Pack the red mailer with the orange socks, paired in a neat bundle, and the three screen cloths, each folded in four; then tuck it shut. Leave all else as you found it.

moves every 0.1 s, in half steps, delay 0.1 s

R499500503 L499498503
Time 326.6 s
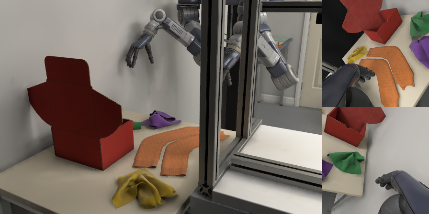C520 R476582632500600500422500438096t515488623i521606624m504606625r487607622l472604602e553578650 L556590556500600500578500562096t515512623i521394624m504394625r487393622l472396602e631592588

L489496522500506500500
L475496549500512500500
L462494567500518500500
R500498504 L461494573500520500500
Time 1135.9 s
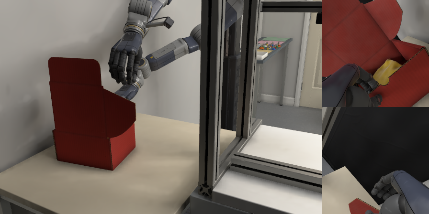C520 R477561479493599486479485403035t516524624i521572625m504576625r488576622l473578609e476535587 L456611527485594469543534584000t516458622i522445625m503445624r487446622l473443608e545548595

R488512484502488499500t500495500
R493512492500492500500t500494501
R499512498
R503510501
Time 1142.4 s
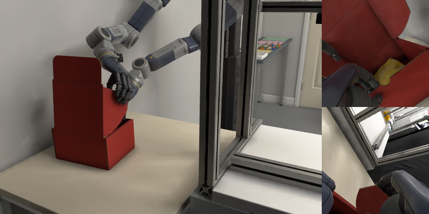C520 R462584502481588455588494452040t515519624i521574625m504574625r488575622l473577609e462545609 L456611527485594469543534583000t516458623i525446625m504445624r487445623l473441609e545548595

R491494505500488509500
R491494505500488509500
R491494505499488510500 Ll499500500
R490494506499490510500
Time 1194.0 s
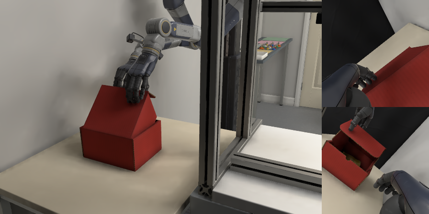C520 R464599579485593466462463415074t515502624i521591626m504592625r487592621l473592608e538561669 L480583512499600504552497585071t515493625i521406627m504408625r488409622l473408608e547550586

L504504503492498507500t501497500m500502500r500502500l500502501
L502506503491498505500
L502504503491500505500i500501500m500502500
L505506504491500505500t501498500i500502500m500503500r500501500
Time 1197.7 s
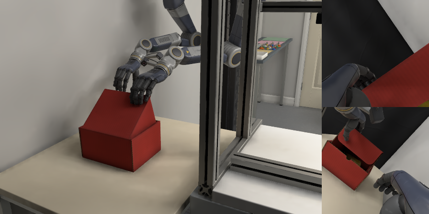C520 R464599579485593466462463415074t515502624i521591626m504592625r487592621l473592608e538561669 L480590512471586457543552574051t515484624i521417625m504418625r488419622l472421609e573567596

L503504501495500503500i500499500r500499500
Lr500499500
Lr500501500
Lt500499500r500501500
Lm500501500
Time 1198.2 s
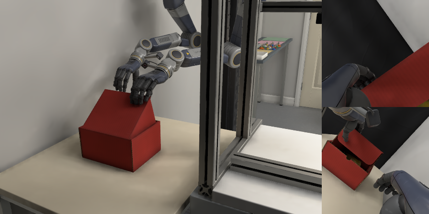C520 R464599579485593466462463415074t515502624i521591626m504592625r487592621l473592608e538561669 L480591513470584454543555572053t515485624i521416625m504416625r488418622l472419609e575567596

Lt501499500
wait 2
L504504503497500502500
L505510504493500504500
L504514507491500505500i500501500
L504512507491500505500t500499501i500500501m500499500r500499500l500499500e510502506
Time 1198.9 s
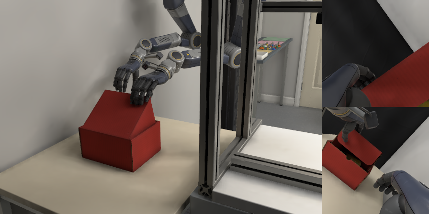C520 R464599579485593466462463415074t515502624i521591626m504592625r487592621l473592608e538561669 L481592513469582452542557571053t515485624i521416625m504417625r488418622l472419609e576568596

L504512507493502504500i500500501
L507514508495500503500t500501501i500499500r500498500l500498500
L506514506493500504500m500499500r500499500l500499500
L504514507494500506500t500501500
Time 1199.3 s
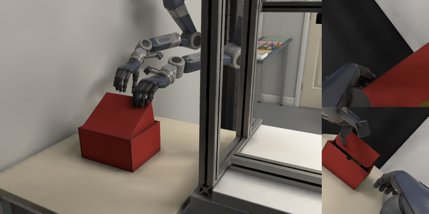C520 R464599579485593466462463415074t515502624i521591626m504592625r487592621l473592608e538561669 L481594514467579448541561568054t515485625i521415626m504416625r488417622l472418609e578568596

L506514506496500505500
L503510505495500503500
L503510505495500503500t501500499
L505510504495500503500i500501500
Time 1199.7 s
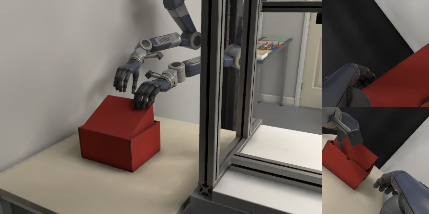C520 R464599579485593466462463415074t515502624i521591626m504592625r487592621l473592608e538561669 L482597515464576445539565565056t515486625i521415626m504415625r488416622l472417609e581569595

L504506503
Lt501499500m500501500
L501500502t500498500
hold
Li500502500r500501500
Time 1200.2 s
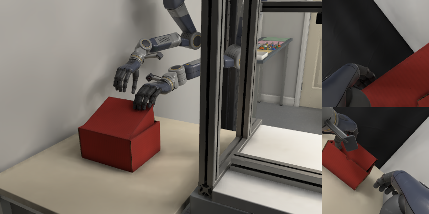C520 R464599579485593466462463415074t515502624i521591626m504592625r487592621l473592608e538561669 L482599516463574444538567563057t515487624i521415626m504414625r488416622l472417609e582569595

Lt501500500i500499500m500499500r500498500l500498500
L503500501505500497500
L505498504510500494500t501504501i500497500m500496501r500496500l500495500
L505498504512500493500t500506501i500497500l501497501
L506500506511500491500t499507500i499497500m500496500r500497500l500495500
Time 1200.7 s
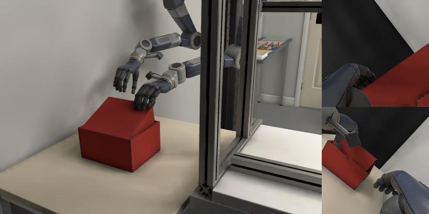C520 R464599579485593466462463415074t515502624i521591626m504592625r487592621l473592608e538561669 L482599516466578447540563567062t516489625i521412626m504411626r488413622l472413609e581569596

L506500506511500491500t499506500i499496500m500496500r500497500l500497499
L507502508510500494500t500506499i500494499m500494499r500495500l500495498
L507504508510500494500r500496500
L507506508510500494500t500503500i500496500m500497500r500496500
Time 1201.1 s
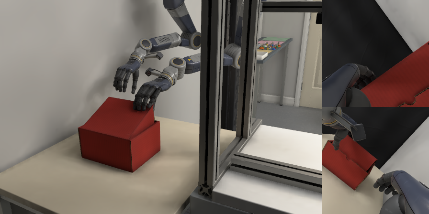C520 R464599579485593466462463415074t515502624i521591626m504592625r487592621l473592608e538561669 L483599518470583454543555571077t515497624i521405625m504404625r488407622l473410609e580569597

L504508507509500495500t500502500
L503508505507500496500t500502500l499496499
L505510504505500497500
L505510504505500497500i500503500m501503500e495498507
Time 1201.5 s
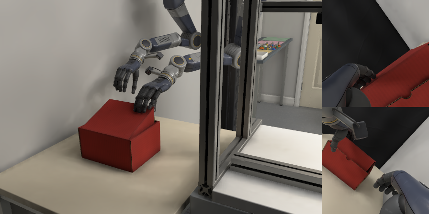C520 R464599579485593466462463415074t515502624i521591626m504592625r487592621l473592608e538561669 L484601519473587459545549574083t515500624i521401625m504402625r487404622l473406608e580569597

L505512504505500497500t500501500i500504500
L503510505505500497500i500504500m500504500l500499500
L503510505505500497500i500504501m500504500r500501500
L503510505505500497500m500504500
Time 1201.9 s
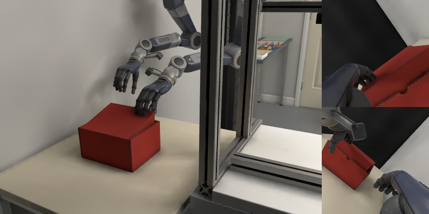C520 R464599579485593466462463415074t515502624i521591626m504592625r487592621l473592608e538561669 L485603520475589462546546576082t515501624i521404625m504403625r487404622l472404607e579569598

L504510503505500497500i501504501m500504500
L504510503505500497500
L504510503
L502510503503500498500
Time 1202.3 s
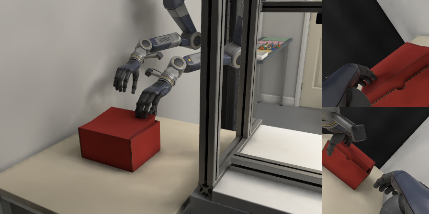C520 R464599579485593466462463415074t515502624i521591626m504592625r487592621l473592608e538561669 L485606520477591465547542578080t515501624i522406626m504406625r488405622l473405607e578568598

L502508503
L503506501502500499500i499502500
L503506501502500499500
L503506501
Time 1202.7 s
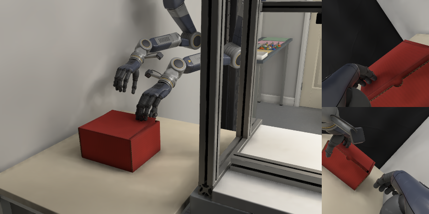C520 R464599579485593466462463415074t515502624i521591626m504592625r487592621l473592608e538561669 L485608521477591466547540578079t515501624i521407626m504406625r488405622l473405607e578568598

L503508501502500499500i500500499m500502501
L503508501
Li500499500
Li500498500m500501500
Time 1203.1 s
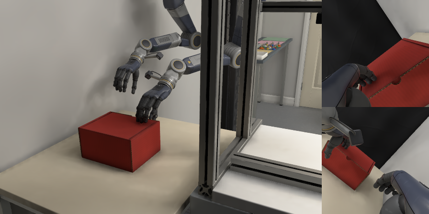C520 R464599579485593466462463415074t515502624i521591626m504592625r487592621l473592608e538561669 L485609521478592467548540578079t515501624i521408625m504407626r488405622l473405607e578568598

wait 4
L500500500m500500499
hold
Lm499500500
hold
Lm500499500
Lm500499500
R505498504
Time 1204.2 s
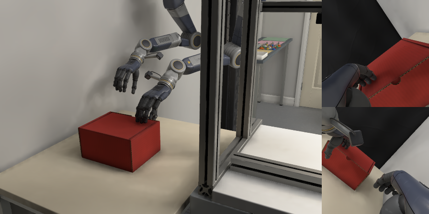C520 R464599579485593466462463415074t515502624i521591626m504592625r487592621l473592608e538561669 L485609521478592467548540579080t515501624i521406625m504406625r488405622l473405607e577568598

R507498508 L500500500
R507498512 L498500501
R508498518500498500500 L497500502
R513498523498496501500 L495500503
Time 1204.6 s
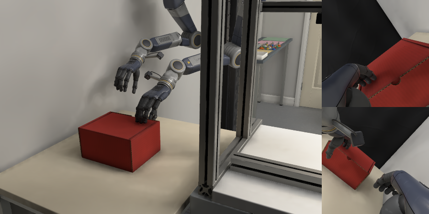C520 R464599581485593466462463415074t515502624i521591626m504592625r487592621l473592608e539560670 L485609521478592467548540579080t515501624i521406625m504405625r488405622l473405607e577568598

R515498526 L492500502
R517500530500498500500 L490500503m501501501
R518498531500496500500 L489500504
R516498532 L486500503
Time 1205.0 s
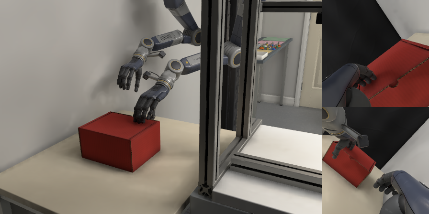C520 R467599586485592465464462415074t515502624i521591626m504592625r487592621l473592608e542556675 L483610521478592467548540579080t515501624i521406625m504405625r488405622l473405607e575567598

R516498532498496501500 L486500503
R517498530 L485500502
R516498528500498500500 L483500503
R514498524500498500500 L484500504
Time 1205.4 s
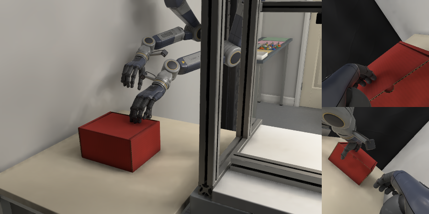C520 R470598593486592464467461414074t515502624i521591626m504592625r487592621l473592608e544551681 L479610521478592467548540579080t515501624i521406625m504405626r488405622l473405607e572566597

R511498519500496500500 L482500505
R508500514 L481500504
R505500509 L480500502
L480500502
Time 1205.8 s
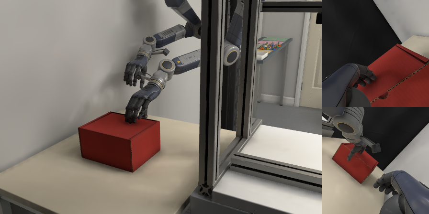C520 R472598597487592463468461413074t515502624i521591626m504592625r487592621l473592608e546548684 L475610522478592467548540579080t515501624i521406625m504405626r488405622l473405607e568564597

L481500504
L481500504
L483500503m500502499
L482498505
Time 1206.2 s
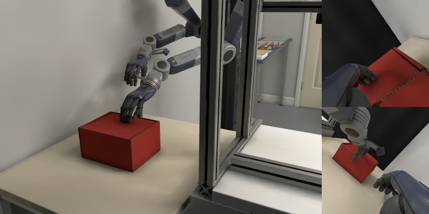C520 R473598597487592464468461413074t515502624i521591626m504592625r487592621l473592608e546548684 L470610522478592467548540579080t515501624i521406625m504405626r488405622l473405607e564562596

L484498504
L485500502
L488500502
L489498504m500499500
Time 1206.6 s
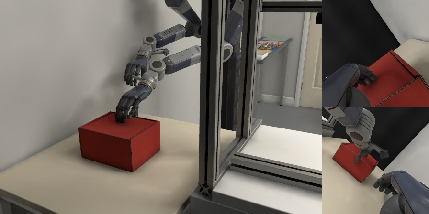C520 R472598597487592464468461413074t515502624i521591626m504592625r487592621l473592608e546548684 L466610523478592467548540579079t515501624i521406625m504407625r488405622l473405607e560561595

L488498502m500499501
L489500501
L492500502500502500500
L495498503
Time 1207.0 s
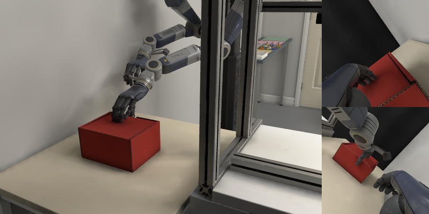C520 R472598597487592464468461413074t515502624i521591626m504592625r487592621l473592608e546548684 L463610523478592467548540579080t515501624i521406625m504405625r488405622l473405607e558559594

L495498503
hold
L500500500
hold
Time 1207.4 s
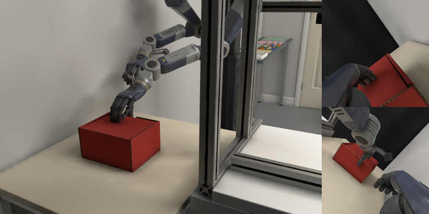C520 R473598597487592464468461413074t515502624i521591626m504592625r487592621l473592608e546548684 L462610524478592467548539578080t515501624i521406625m504405625r488405622l473405607e557558593

hold
hold
hold
R503500501 Lt500499501m501501500
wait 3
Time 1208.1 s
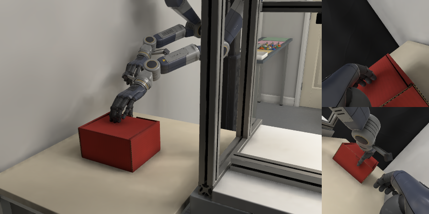C520 R473598597487592464468461413074t515502624i521591626m504592625r487592621l473592608e546548684 L462610524478592467548540578080t515501625i521406625m504405625r488405622l473405607e557558593

Lt501498500
Lt501500500i500503501m500501500r500503500l500501500
L504494503502500499500t500495501i500505501m500502500r500507500l500505502
L505486504506500499500t500494501i500505501
L506480503508500498500t500494501i500502500m500502500r500497500l499495498
L509476500508500498500t500503499i500496500m500499500e494494517
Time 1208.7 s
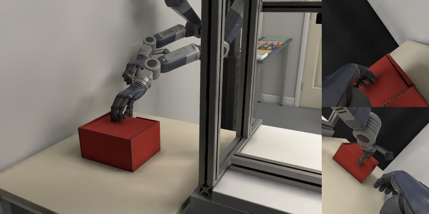C520 R473598597487592464468461413074t515502624i521591626m504592625r487592621l473592608e546548684 L462609524478593469548537579075t515498625i521410626m504407625r488411622l473410609e557558594

L515474494508500498500i500495499l500495498
L519472489509500500500
L517478490509500500500
hold
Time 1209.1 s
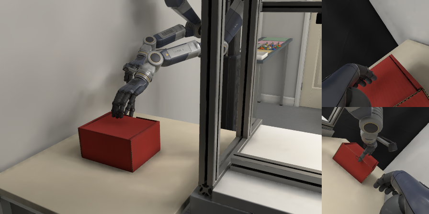C520 R473598597487592464468461413074t515502624i521591626m504592625r487592621l473592608e546548684 L465604523480595475549532581079t515501625i521406625m504406625r488406622l473405607e556558597

hold
L503498501
hold
hold
L503500501
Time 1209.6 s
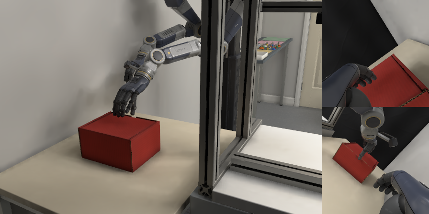C520 R473598597487592464468461413074t515502624i521591626m504592625r487592621l473592608e546548684 L466602523480595477549530582080t515501624i521406625m504406625r488406622l473405607e556558597

L506498499
L515488489506500499500
L524478482511500499500
L529476474513498499500
L533480472514498501500
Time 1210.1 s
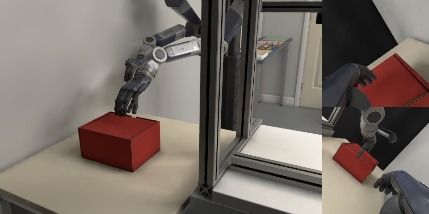C520 R473598597487592464468461413074t515502624i521591626m504592625r487592621l473592608e546548684 L468600520481596481549526583080t515501624i521406625m504406625r488406622l473405607e556557597

L537484468515500503500
L542490465515498503500
L545496461515498503500
L545500458515498506500
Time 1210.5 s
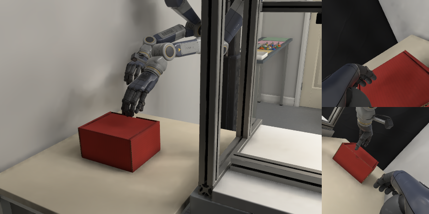C520 R473598597487592464468461413074t515502624i521591626m504592625r487592621l473592608e546548684 L476597514480598492548517586080t515501624i521406625m504406625r488406622l473405607e556558594

L545500458515496506500e495498480
L546500460516496505500
L543502462514496504500
L541510463511498503500
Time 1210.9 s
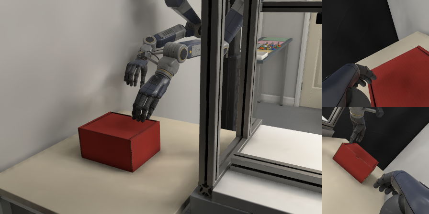C520 R473598597487592464468461413074t515502624i521591626m504592625r487592621l473592608e546548684 L485597505476597503546509589080t515501624i521406625m504406625r488406622l473405607e556558590

L537518468508498502500
L532526475505498502500
L526532481
L520536486
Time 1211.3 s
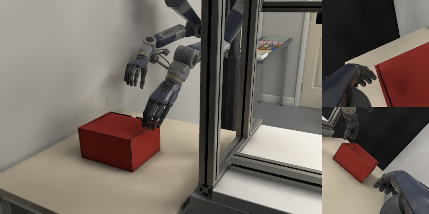C520 R473598597487592464468461413074t515502624i521591626m504592625r487592621l473592608e546548684 L493601498474596509544503590080t515501624i521406625m504406625r488406622l473405607e556558585

L514536492
L507534496
L503534501
L499530503
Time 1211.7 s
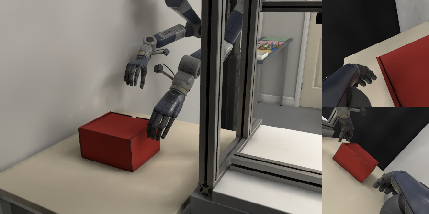C520 R473598597487592464468461413074t515502624i521591626m504592625r487592621l473592608e546548684 L495609496474596509544503590080t515501624i521406625m504406625r488406622l473405607e558559583

L499518503
hold
hold
hold
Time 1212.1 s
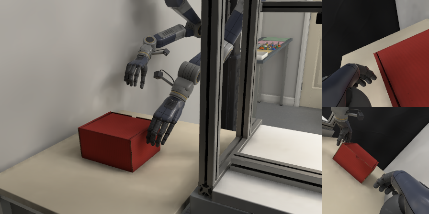C520 R473598597487592464468461413074t515502624i521591626m504592625r487592621l473592608e546548684 L495614496474596509544503590080t515501624i521406625m504406625r488406622l473405607e559559582

L497498504
L492498507
L489498509
L489500509
L488500507
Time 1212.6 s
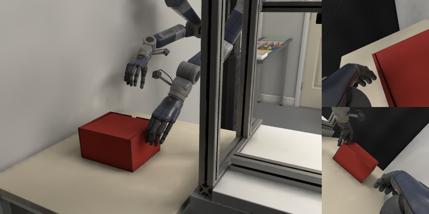C520 R473598597487592464468461413074t515502624i521591626m504592625r487592621l473592608e546548684 L493614497474596509544503590080t515501624i521406625m504406625r488406622l473405607e558559583

L489498504
L488498502
L488498502t500499500
L487498505
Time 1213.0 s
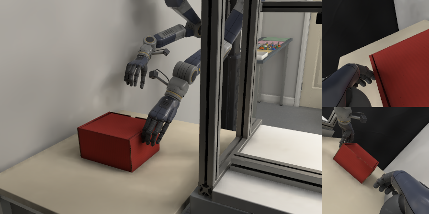C520 R473598597487592464468461413074t515502624i521591626m504592625r487592621l473592608e546548684 L490614498474596509544503590080t515502624i521406625m504406625r488406622l473405607e557558582

L487498505e487490501
L484498504t501499500
L481498504
L481498504
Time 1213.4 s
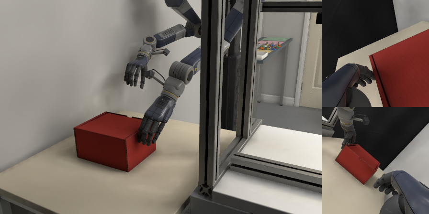C520 R473598597487592464468461413074t515502624i521591626m504592625r487592621l473592608e546548684 L487614499474596509544503590080t514501624i521406625m504406625r488406622l473405607e555556582

L482498505t501500500
L480498505
L478498506
L480498505
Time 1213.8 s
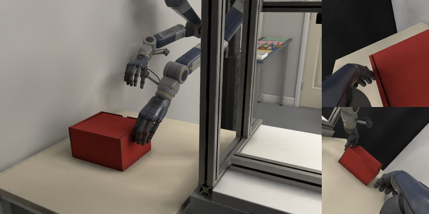C520 R473598597487592464468461413074t515502624i521591626m504592625r487592621l473592608e546548684 L482614499474596509544503590079t515500624i521406625m504406625r488406622l473405607e553555581

L480498505
L480498505
L481498504500502500500
L481498504
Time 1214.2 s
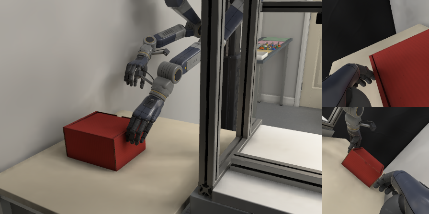C520 R473598597487592464468461413074t515502624i521591626m504592625r487592621l473592608e546548684 L477614500474596509544503590079t515500624i521406625m504406625r488406622l473405607e550552579

L482500505
L482498505
L483498503
L486498503
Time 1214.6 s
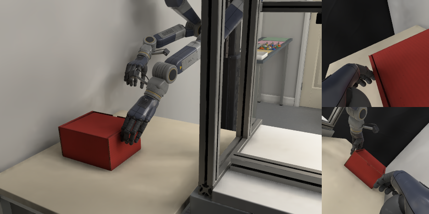C520 R473598597487592464468461413074t515502624i521591626m504592625r487592621l473592608e546547684 L473614501475596509545503589079t515501624i521406625m504406625r488406622l473405607e548550577

L489498504
L489498504t501500500
L490500503
L492498502
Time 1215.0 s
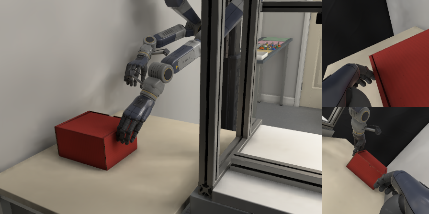C520 R473598597487592464468461413074t515502624i521591626m504592625r487592621l473592608e546547684 L470614501475596509545503589079t515501624i521406625m504406625r488406622l473405607e547548576

L495498503
L497498502
hold
hold
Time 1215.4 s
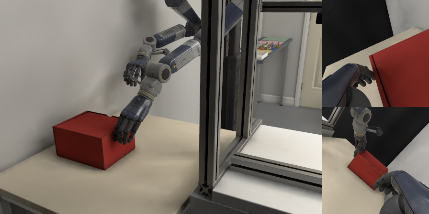C520 R473598597487592464468461413074t515502624i521591626m504592625r487592621l473592608e546547684 L468614502475596509545503589080t515501624i521406625m504406625r488406622l473405607e546547575

hold
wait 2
L512494498
L522490494
L529488495498500501500
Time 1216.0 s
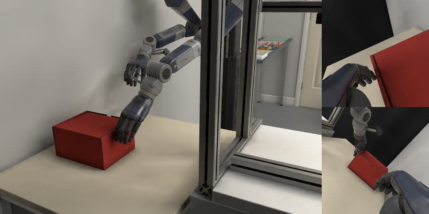C520 R473598597487592464468461413074t515502624i521591626m504592625r487592621l473592608e546547684 L469613501475596509545503589080t516501624i521406625m504406625r488406622l473405607e547548575

Rt500497500i500503499m500502500r500502500l499503499 L532484500t500501500i500498500m500498500r500498500l500498499
L538480506495502498500
Rt501496500i500504500m500504500r500504500l499505498 L541474511491502496500t499503500i500497500m500497500r500497500l499497499
L546470516489502497500e526526545
